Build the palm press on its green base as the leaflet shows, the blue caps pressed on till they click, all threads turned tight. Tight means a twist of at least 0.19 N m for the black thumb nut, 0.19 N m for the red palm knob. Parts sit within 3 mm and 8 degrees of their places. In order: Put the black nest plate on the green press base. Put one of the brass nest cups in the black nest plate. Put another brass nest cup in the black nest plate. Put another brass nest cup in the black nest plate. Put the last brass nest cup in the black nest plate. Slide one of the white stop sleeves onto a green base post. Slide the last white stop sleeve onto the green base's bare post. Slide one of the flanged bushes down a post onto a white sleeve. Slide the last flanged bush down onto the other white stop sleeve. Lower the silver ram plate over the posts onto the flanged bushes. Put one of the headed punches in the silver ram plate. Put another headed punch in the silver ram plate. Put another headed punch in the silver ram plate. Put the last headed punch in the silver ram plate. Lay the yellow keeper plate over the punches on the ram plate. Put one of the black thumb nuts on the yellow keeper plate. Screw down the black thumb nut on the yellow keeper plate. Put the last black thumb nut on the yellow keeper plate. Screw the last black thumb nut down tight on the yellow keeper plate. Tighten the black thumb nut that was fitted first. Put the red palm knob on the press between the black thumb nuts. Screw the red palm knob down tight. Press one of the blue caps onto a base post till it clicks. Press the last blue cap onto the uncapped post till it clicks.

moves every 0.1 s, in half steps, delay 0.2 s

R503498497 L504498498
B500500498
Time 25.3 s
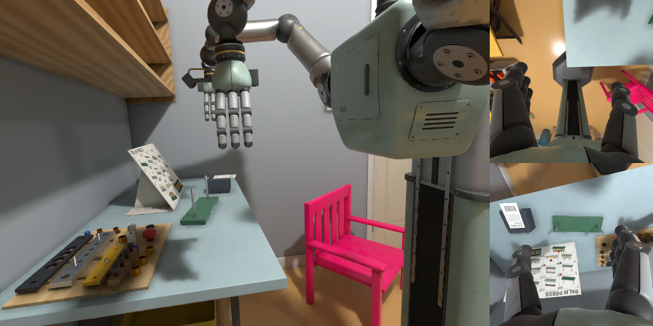C509 R471492493500600500505500400126t500425645i523574647m500574647r477574647e546412500 L495507375500600500497500600126t500576645i523426647m500426647r477426647e520419305

B501500492
R502498499 L501500497 B501500485
B502500477
B502500469
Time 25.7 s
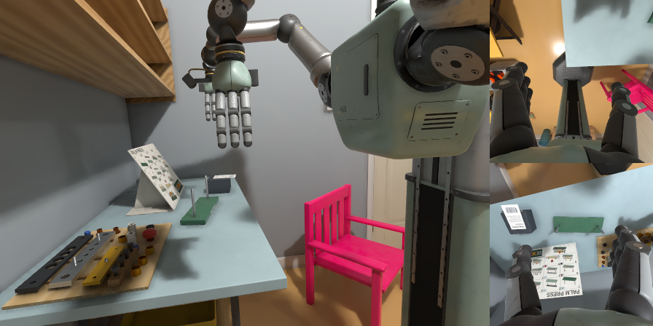C509 R473491496500600500502500400126t500425645i523574647m500574647r477574647e548412501 L495507377500600500499500600126t500576645i523426647m500426647r477426647e518419306

B503500461
B503500454
B504500449
B504500444
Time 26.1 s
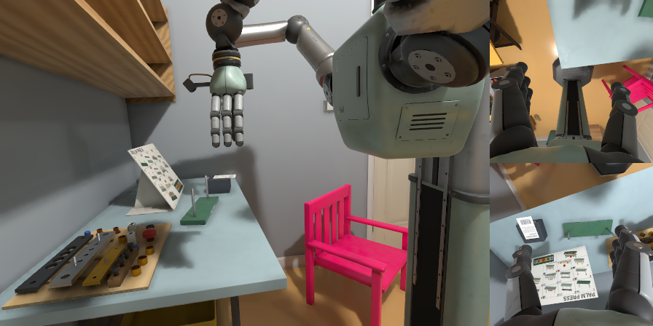C509 R484492510500600500491500400126t500425645i523574647m500574647r477574647e560412506 L492507389500600500510500599126t500576645i523426647m500426647r477426647e508419316

B504500438
B505499431
B505499428
B505500425
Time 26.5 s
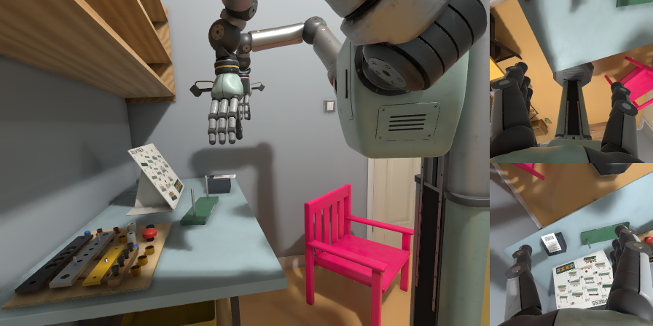C509 R507491529500600500472500404126t500425645i523574647m500574647r477574647e581412511 L492507408500600500529500596126t500576645i523426647m500426647r477426647e493419334

R503498497 B506500421
B506500420
B506499417
B506499418
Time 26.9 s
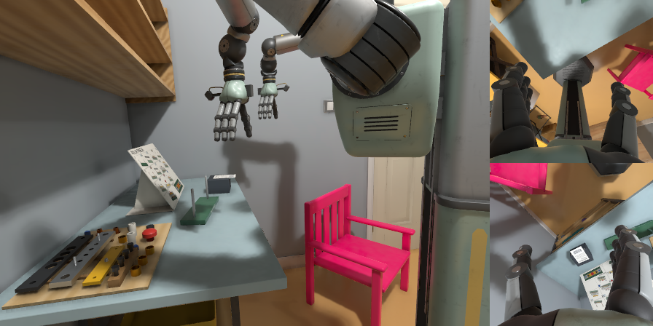C509 R540491546500600500450500413126t500425645i523574647m500574647r477574647e607412511 L496507433500600500551500586126t500576645i523426647m500426647r477426647e480419360

B506500416
B506500417
B506500420
B506500422
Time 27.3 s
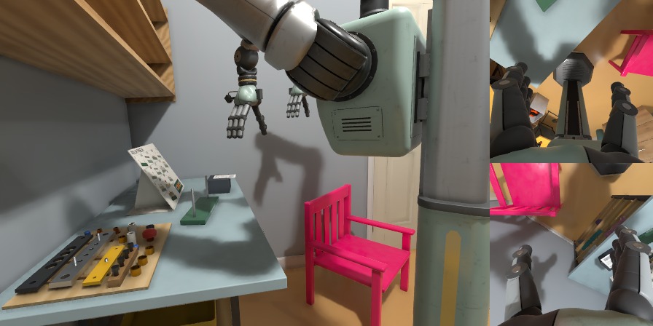C509 R578492556500600500430499428126t500425645i523574647m500574647r477574647e635412505 L508507457500600500571500571126t500576645i523426647m500426647r477426647e474419390

B505500424
B505499429
B505499432
B505500438
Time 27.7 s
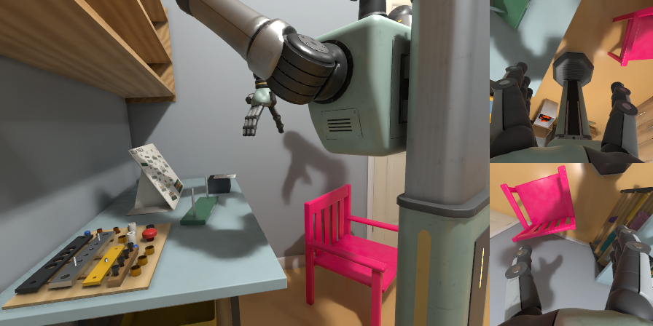C509 R613492555500600500416500446126t500425645i523574647m500574647r477574647e657412493 L523507475500600500585500553126t500576645i523426647m500426647r477426647e475419418

B504500443
B503500449
B503500455
B503500463
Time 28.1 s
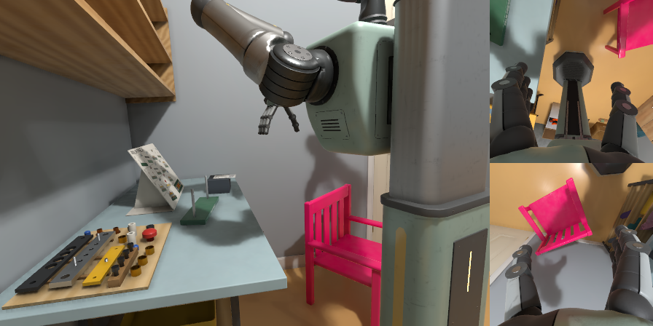C509 R641492550499600500407500462126t500425645i523574647m500574647r477574647e673412481 L537507487500600500593500537126t500576645i523426647m500426647r477426647e480419439

B502500470
B502500477
B501500486
B501500493
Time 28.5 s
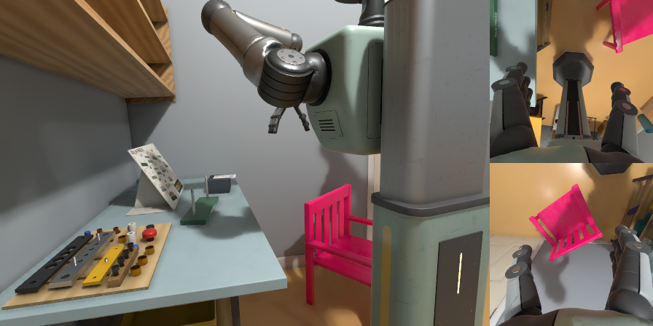C509 R655492545499600500404499471126t500425645i523574647m500574647r477574647e680412473 L545507492500600500596500528126t500576645i523426647m500426647r477426647e484419450

hold
hold
hold
hold
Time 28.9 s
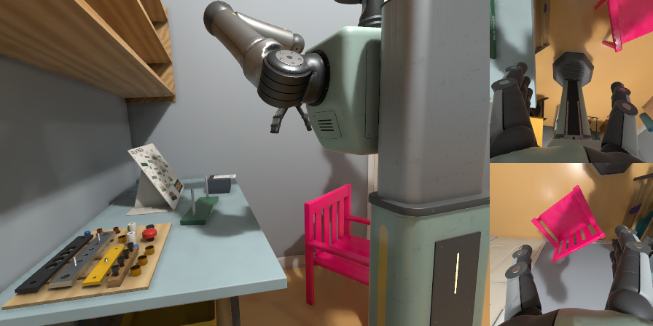C509 R656492544500600500404500472126t500425645i523574647m500574647r477574647e681412472 L546507493500600500596500527126t500576645i523426647m500426647r477426647e484419452

hold
R499500496 L499502496
R497508496e497512505 L497510496e500512502
R498518498e495522505 L498520498e500522502
R498528498e495532505 L498528498e502532500
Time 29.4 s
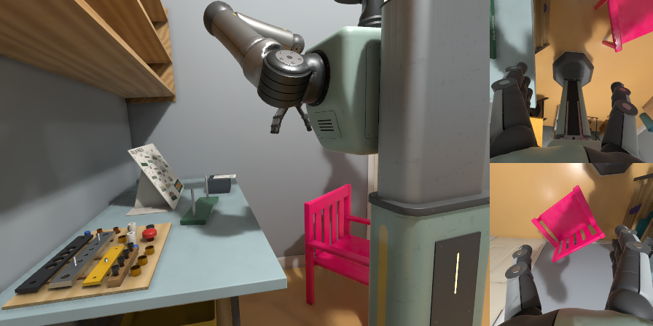C509 R656493544500600500404500472126t500425645i523574647m500574647r477574647e681413473 L546508493500600500596500527126t500576645i523426647m500426647r477426647e484420452

R498536498e496538503 L500536498e502538502
R499544496e499544504 L499544496e501544504
R499550496e503546506 L499552496e499548506
R499546496e501544506 L497546496e499546504
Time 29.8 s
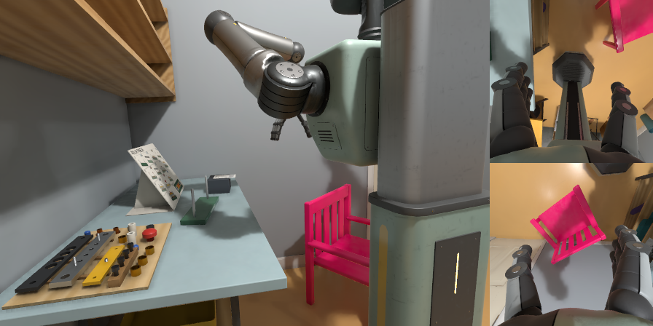C509 R656501544500600500404500472126t500425645i523574647m500574647r477574647e681421473 L546516493500600500596500527126t500576645i523426647m500426647r477426647e484428452

R499538496e497540505 L498538498e500542502
R497536496e496540503 L498538498e500542502
R497538496e497540505 L499540496e502542502
R500538498e497542505 L499538496e502542502
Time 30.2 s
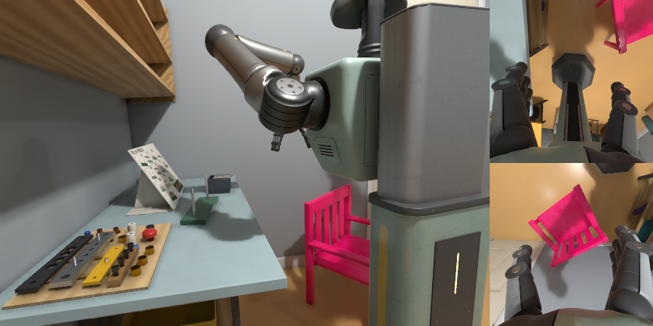C509 R656512544500600500404500472126t500425645i523574647m500574647r477574647e681430473 L546527493500600500596500527126t500576645i523426647m500426647r477426647e484437453

R500538498e497542505 L500538498e502542502
R498536498e496540503 L500538498e502540500
R497540496e497542505 L498540498e500542502
R499538496e496540503 L498538498e500542502
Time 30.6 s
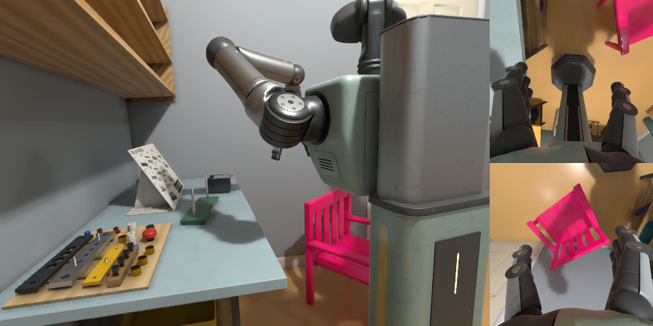C509 R656520544500600500404500472126t500425645i523574647m500574647r477574647e681439473 L546535493500600500596500527126t500576645i523426647m500426647r477426647e484446453

R499538496e497540505 L500538498e500542502
R498536498e497540505 L499538496e500540502
R498538498e497540505 L497540496e500540502
R500536498e496540503 L498536498e500540500
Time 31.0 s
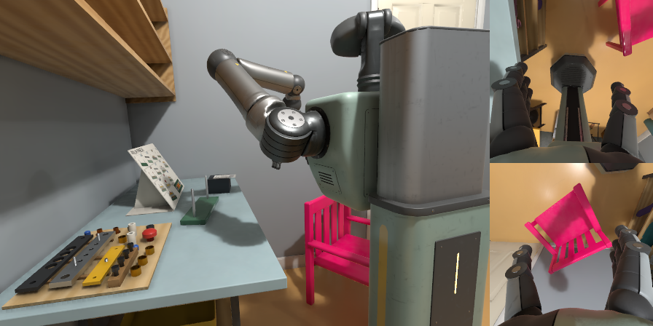C509 R656530544500600500404500472126t500425645i523574647m500574647r477574647e681448473 L546545493500600500596500527126t500576645i523426647m500426647r477426647e484455453

R499538496e498542502 L500540498e500542502
R499538496e498542502 L500540498e500542502
R500538498e497540505 L498540498e500542502
R498538498e497540505 L498538498e500540502
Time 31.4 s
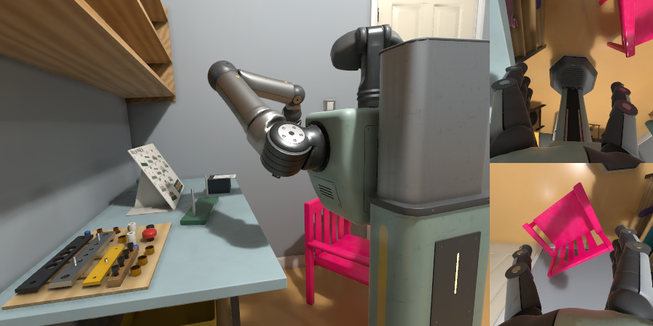C509 R656538544500600500404500472126t500425645i523574647m500574647r477574647e681457473 L546553493500600500596500527126t500576645i523426647m500426647r477426647e484464453

R498536498e496540503 L499536496e500540500
R499536496e496540503 L499536496e500540500
R499536496e496540503 L500538498e502542500
R498530498e494538501 L498532498e502538498
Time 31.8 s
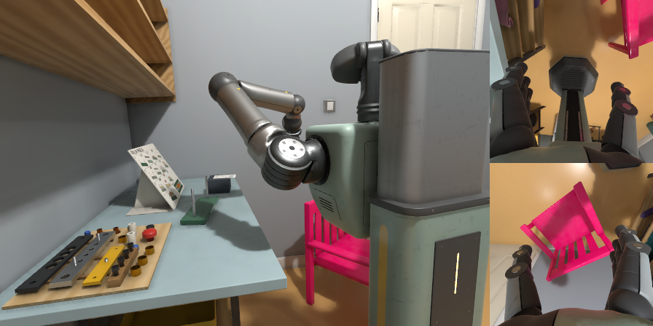C509 R656546544500600500404500472126t500425645i523574647m500574647r477574647e681466473 L546561493500600500596500527126t500576645i523426647m500426647r477426647e484473452

R498520498e492530501 L498520498e502530498
R500508498e494516503 L500510498e502516500
hold
hold
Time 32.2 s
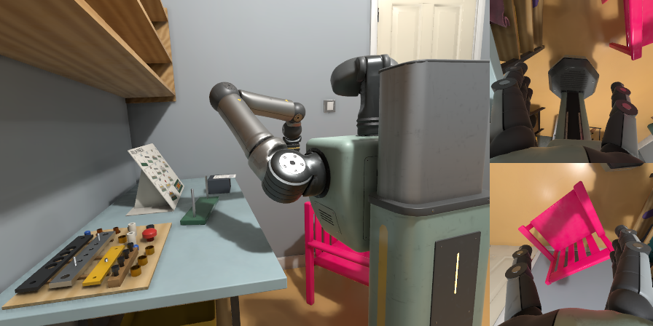C509 R656551544500600500404500472126t500425645i523574647m500574647r477574647e681472473 L546566493500600500596500527126t500576645i523426647m500426647r477426647e484479452

hold
R497500496
R497500496
E505499
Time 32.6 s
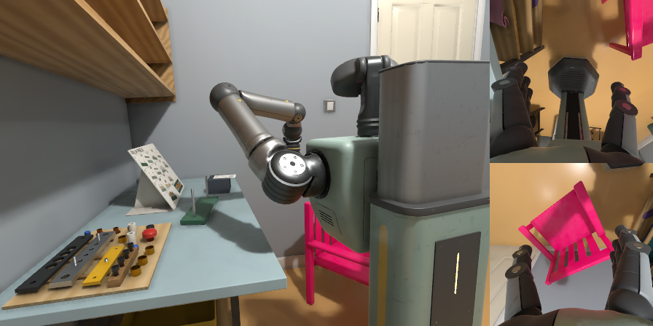C509 R656551544500600500404500472126t500425645i523574647m500574647r477574647e681472473 L546567493500600500596500527126t500576645i523426647m500426647r477426647e485479452

E522495
E549490
E581483
E611477
